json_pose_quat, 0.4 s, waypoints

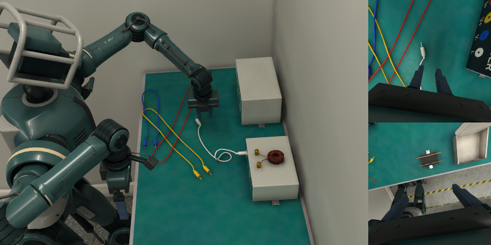R 281 -307 357, 0 0 -100, 0 -100 0, 110. L 493 309 81, 2 24 -97, 100 -3 1, 30. Base. Camera 491 -1168 1344, -4 75 -66, 100 -1 -8
{"right": {"position": [0.281, -0.307, 0.357], "rotation": [0.000, -1.000, 0.000, 0.000], "gripper": 0.110}, "left": {"position": [0.493, 0.309, 0.081], "rotation": [0.078, -0.711, -0.693, -0.090], "gripper": 0.030}, "base": [0.000, 0.000, 0.000]}

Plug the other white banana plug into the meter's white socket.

{"left": {"position": [0.467, 0.351, 0.067], "rotation": [0.098, -0.565, -0.816, -0.073]}}
